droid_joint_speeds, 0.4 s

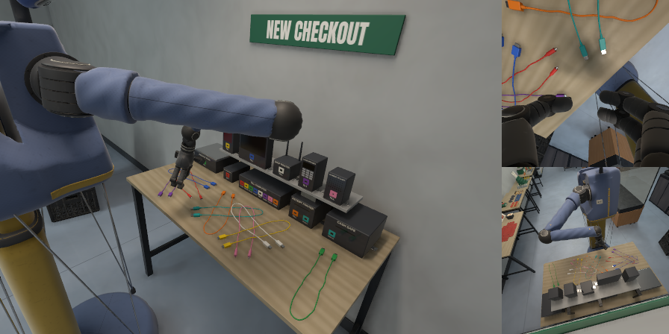R joints 82 47 -102 137 -69 -11 -37, 455 -126 157, -8 23 -97, -84 -54 -5, 40, tips 0 -32 158, 15 31 160, -15 31 160. Torso joints 830. Base. Camera -145 -1050 787, 68 58 -45, 67 -74 6

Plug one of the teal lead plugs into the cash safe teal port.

[0.22, -0.13, -0.22, 0.00, -0.01, -0.02, -0.18, 0.74, 0.000, 0.000, 0.000, 0.000, 0.000, 0.000, 0.000, 0.000, 0.000, -0.002, 0.000, 0.000, 0.000]
